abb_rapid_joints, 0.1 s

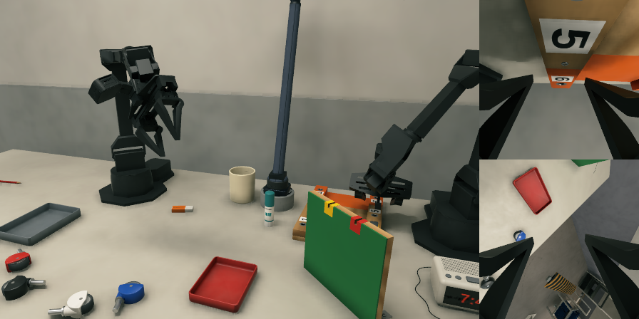R joints 44 -4 93 6 51 70, 384 -130 285, 41 51 -76, 31 70 64, 66. L joints 76 -5 151 51 63 -145, -39 282 43, -73 5 -69, -8 -100 2, 66. Camera 945 215 469, -89 -32 -32, -33 94 -1
T_ROB_R: MoveAbsJ [44.3,-4.2,92.7,6.0,51.1,69.8], vmax, fine, tool0;
T_ROB_R: g_MoveTo 65.7;
T_ROB_L: MoveAbsJ [76.2,-4.7,150.6,50.8,63.4,-144.7], vmax, fine, tool0;
T_ROB_L: g_MoveTo 65.9;

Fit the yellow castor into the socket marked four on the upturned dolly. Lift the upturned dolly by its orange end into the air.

T_ROB_L: MoveAbsJ [75.2,-10.0,148.6,47.6,68.7,-138.7], vmax, fine, tool0;
T_ROB_L: g_MoveTo 65.6;
